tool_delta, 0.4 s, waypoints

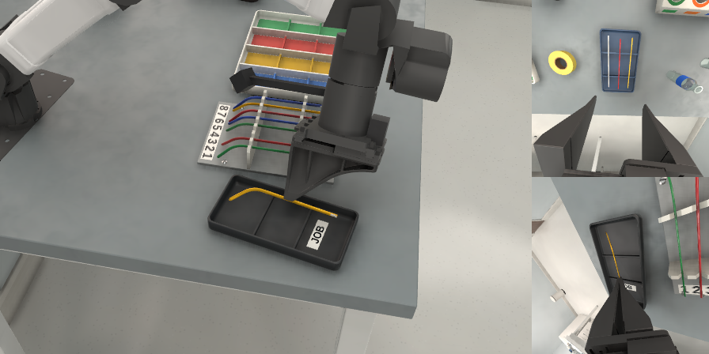R 41 570 491, -16 88 -46, 29 48 83, 0. L 185 490 1101, 1 100 2, 33 -2 94, 75. Camera 618, 1 74 67, 100 -2 0

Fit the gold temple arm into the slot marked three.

R521515460472496494499 L500500500
